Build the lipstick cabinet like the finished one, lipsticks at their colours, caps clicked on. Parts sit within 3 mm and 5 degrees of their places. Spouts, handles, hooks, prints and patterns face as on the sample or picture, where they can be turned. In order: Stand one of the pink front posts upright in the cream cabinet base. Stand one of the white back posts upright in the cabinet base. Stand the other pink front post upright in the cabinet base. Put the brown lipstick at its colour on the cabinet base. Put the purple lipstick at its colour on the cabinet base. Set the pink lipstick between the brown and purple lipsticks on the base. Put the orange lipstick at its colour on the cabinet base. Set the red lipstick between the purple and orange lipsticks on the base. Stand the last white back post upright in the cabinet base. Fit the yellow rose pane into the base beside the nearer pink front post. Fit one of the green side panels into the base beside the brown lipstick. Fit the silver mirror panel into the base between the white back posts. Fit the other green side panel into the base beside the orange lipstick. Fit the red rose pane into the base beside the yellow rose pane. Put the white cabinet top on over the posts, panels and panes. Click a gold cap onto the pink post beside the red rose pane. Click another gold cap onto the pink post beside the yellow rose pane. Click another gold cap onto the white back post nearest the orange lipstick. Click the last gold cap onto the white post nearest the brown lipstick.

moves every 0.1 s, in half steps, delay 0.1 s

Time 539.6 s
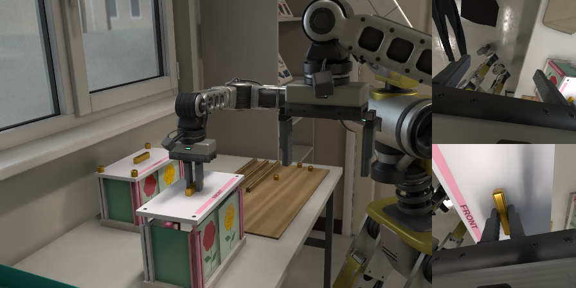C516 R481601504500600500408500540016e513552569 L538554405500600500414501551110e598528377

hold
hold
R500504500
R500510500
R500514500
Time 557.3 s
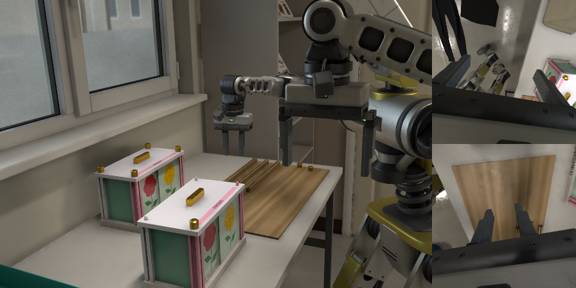C516 R511600574499600500406499534037e564556623 L538554405500600500414500551110e598528377

R543520599501498497500
R545522599500498500500e604506515
R548524597500498500500e602510505 Le500500500
R550524595502498499500e596508499
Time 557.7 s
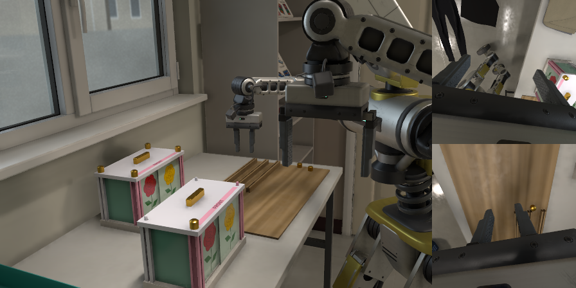C516 R521605596500600500405500532037e587557626 L538554405500600500414501551110e598528377

R550526595502498499500e589502493
R553530593500498500500e583500487
R555530591500498500500e575504483
R556530590502498499500e568504482
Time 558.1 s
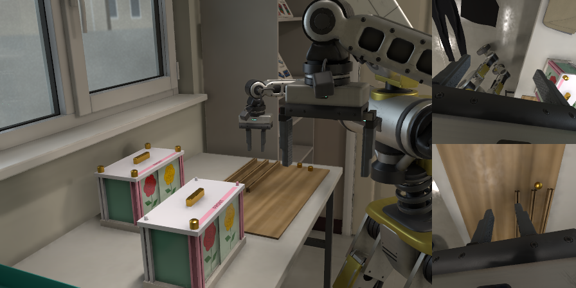C516 R533611616500600500405500531037e605558624 L538554405500600500414500551110e598528377

R556532588502496499500e557504481
R558534588e553504481
R559536587500498500500
R561536584
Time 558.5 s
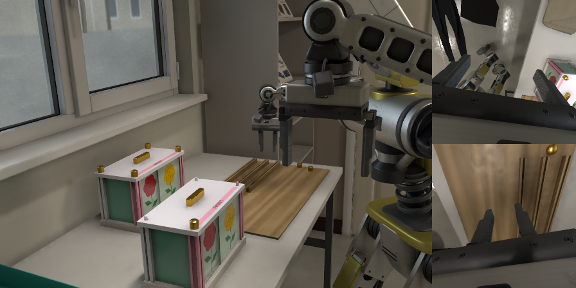C516 R546618636500600500404500529037e616559620 L538554405500600500414500551110e598528377

R563536584502498499500
R563536584e523514487
R561536584500498500500
R561538584500498500500
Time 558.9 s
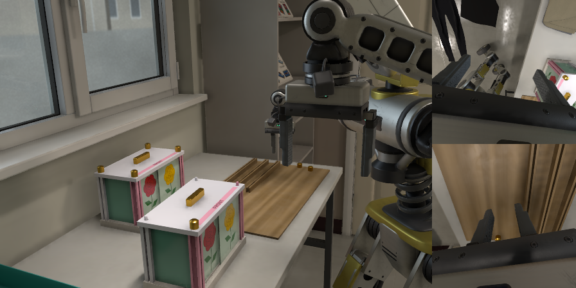C516 R560626654500600500404500528037e621561617 L538554405500600500414500551110e598528377

R561538584
R560536582502498499500e491520503
R558536583502496499500
R557540579
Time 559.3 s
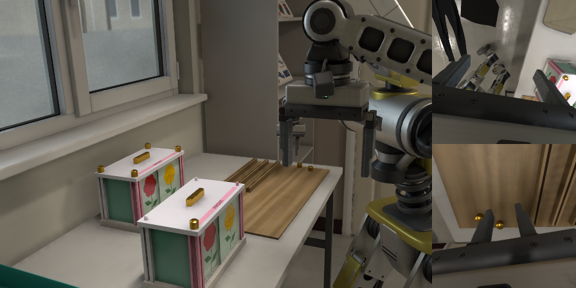C516 R574635672500600500404500527037e619565618 L538554405500600500414501551110e598528377

R552540573500498500500
R538538556
R519530534
R506520515
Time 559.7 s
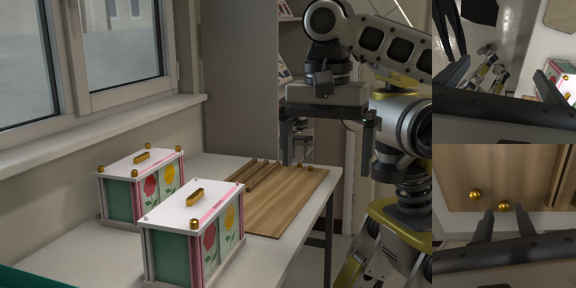C516 R582642684500600499403500526037e612568620 L538554405500600500414500551110e598528377

R501508504
hold
hold
hold
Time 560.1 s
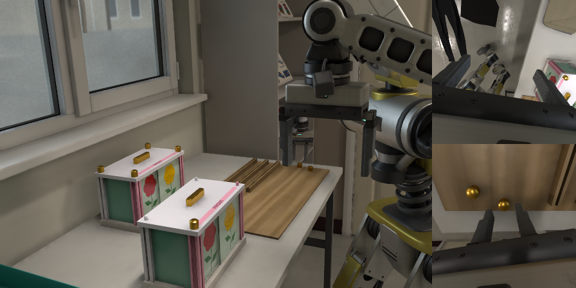C516 R583644685500600500403500526037e610570621 L538554405500600500414500551110e598528377

R500506500
R500514500
R497526499501498502500
R497532499
R500528500
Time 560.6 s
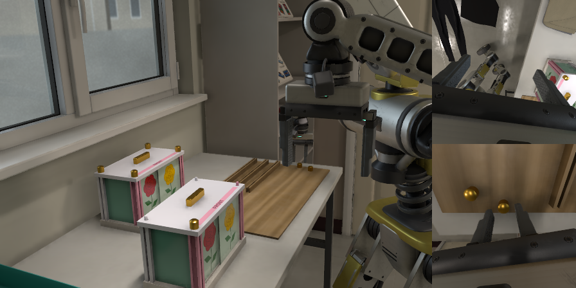C516 R583648684499600500403499525037e609572621 L538554405500600500414500551110e598528377

R500518500
R500510500
hold
hold
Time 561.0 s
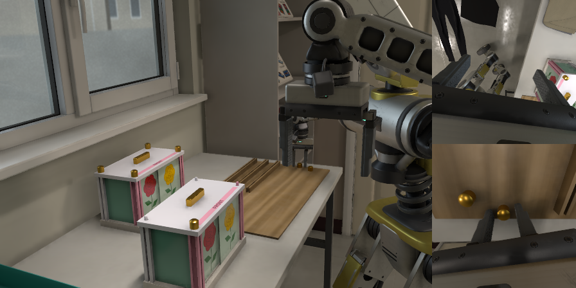C516 R583652684499600500403499525037e608574621 L538554405500600500414500551110e598528377

R500498500502500499463
hold
hold
hold
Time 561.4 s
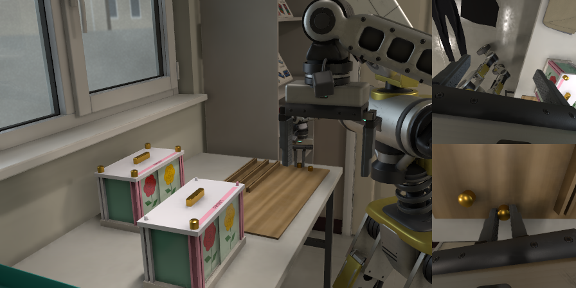C516 R583651685500600501403500525020e609574621 L538554405500600500414500551110e598528377

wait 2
R500488500
R499476498e510494498
R491470488
R478470474
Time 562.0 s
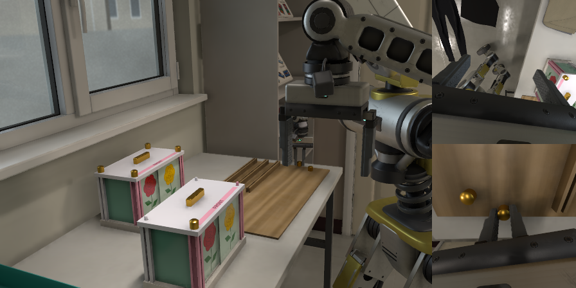C516 R582648684500600501403499525020e611572620 L538554405500600500414500551110e598528377

R460470455498502501500
R445470437498504501500
R436470425
R432472420500502500500e519486493
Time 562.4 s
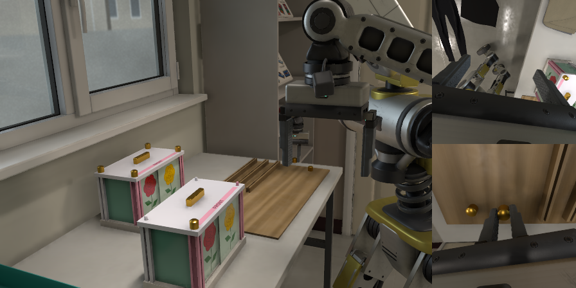C516 R573641673500600501404499527020e617566619 L538554405500600500414501551110e598528377

R430472419e509492497
R430474419498504501500e497490503
R429474417e489490506
R429474417498502501500e484494508
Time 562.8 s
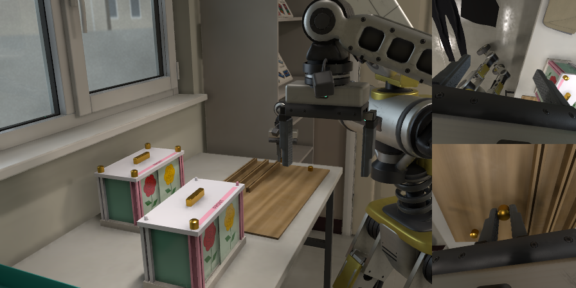C516 R557635656500600501404499529020e617564619 L538554405500600500414501551110e598528377

R432472418498502501500
R436472417500504500500
R439474414e464496513
R442474411498502501500e464500513
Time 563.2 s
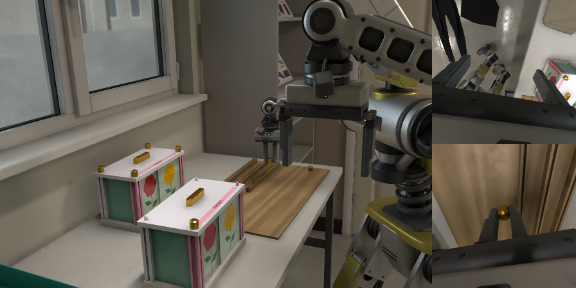C516 R543629637500600501405499530020e611562621 L538554405500600500414501551110e598528377

R445474409498504501500e456500514
R449472408e450498514
R450470405498502501500e445494514
R456474403498504501500e440498511
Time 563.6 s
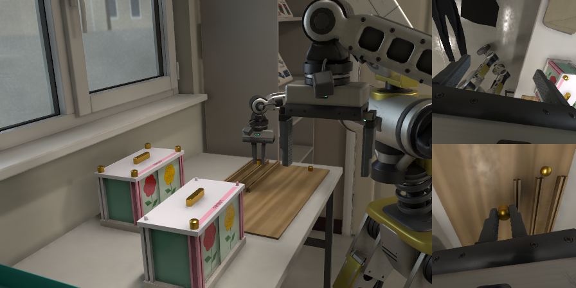C516 R531623617500600501405499532020e601562625 L538554405500600500414501551110e598528377

R460474404e435498509
R464472402500502500500e426494506
R467472399500504500500e420490504
R471472398e416488499
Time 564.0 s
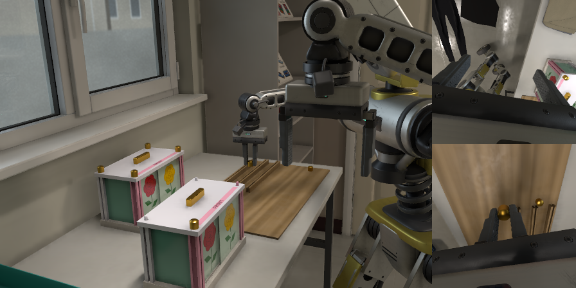C516 R522617596500600501406499534020e585560626 L538554405500600500414500551110e598528377

R476474398e414490493
R479474395497504499500
R481474396
R483474395
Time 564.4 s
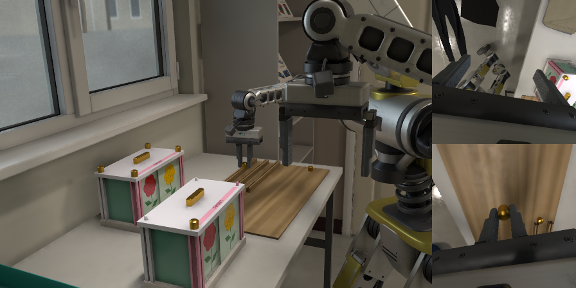C516 R517611573500600501407500537020e564557623 L538554405500600500414501551110e598528377

R485474395500502500500
R485474395500504500500
R483474395498504501500
R483476395498504501500
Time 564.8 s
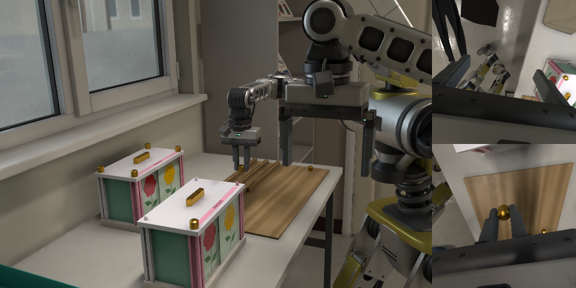C516 R513605550500600501408500538020e542552613 L538554405500600500414501551110e598528377

R486482403e424470432
R489492417e438478435
R492502443498502501500e460494455
R495510470e481500477
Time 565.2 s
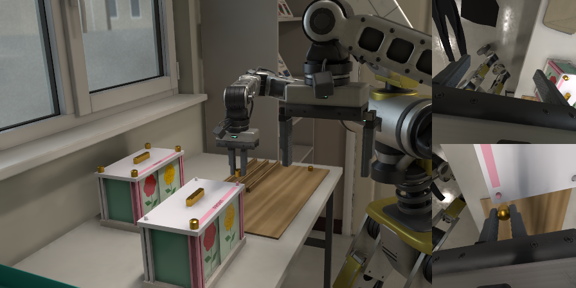C516 R510602532500600501408500540020e530548601 L538554405500600500414501551110e598528377

R498508490
hold
R500500500
hold
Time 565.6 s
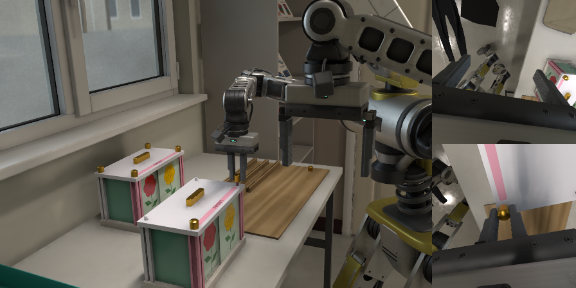C516 R510604528500600500409500540020e527548598 L538554405500600500414500551110e598528377

R498502501
R499506504
R498510507
R499512504
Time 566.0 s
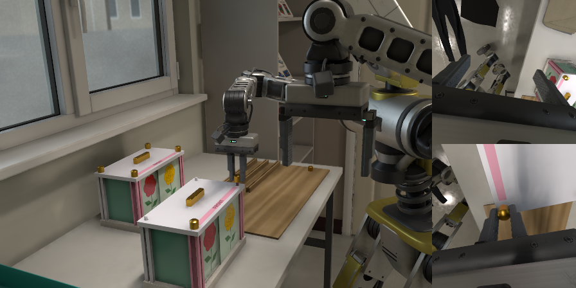C516 R509605529500600500408500540020e528548599 L538554405500600500414500551110e598528377

R498512501
R500508500
hold
hold
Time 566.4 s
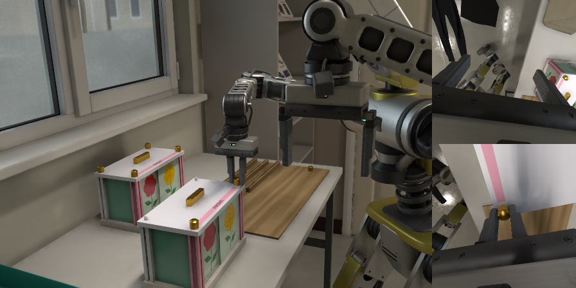C516 R509607529500600500408500540020e528549599 L538554405500600500414500551110e598528377

hold
R500508500
R500518500
R500522500
R501528502502500499500
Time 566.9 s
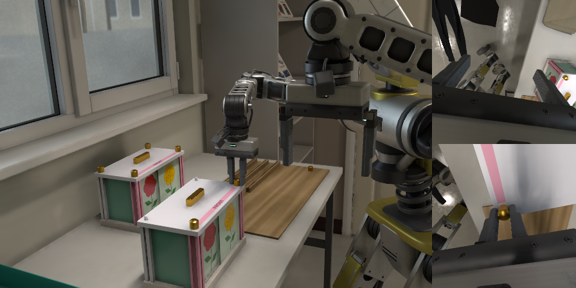C516 R509608529499600500408499540020e528549599 L538554405500600500414500551110e598528377

R501528502
hold
R501518502
R499512503
R501508502
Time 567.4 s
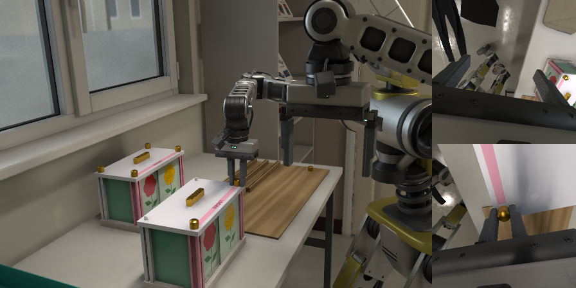C516 R509608529499600500408499540020e527550598 L538554405500600500414500551110e598528377

R501504502
R501502502
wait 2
R501500502
R501498502
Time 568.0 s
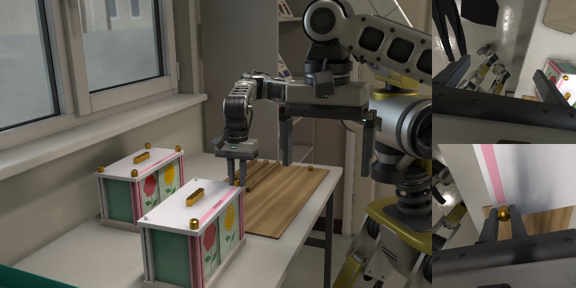C516 R509608529500600500408500540020e528550599 L538554405500600500414500551110e598528377

hold
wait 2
R500498500500500500517
hold
hold
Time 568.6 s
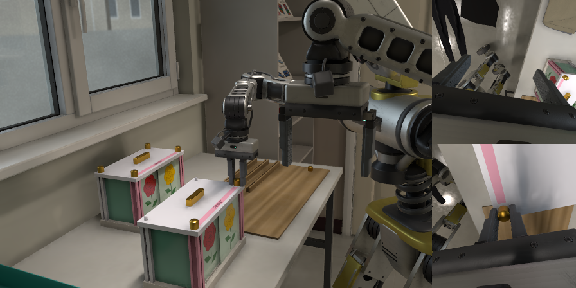C516 R509608529500600500409500540037e528550599 L538554405500600500414500551110e598528377

hold
R500494500
R500480500
R500466500
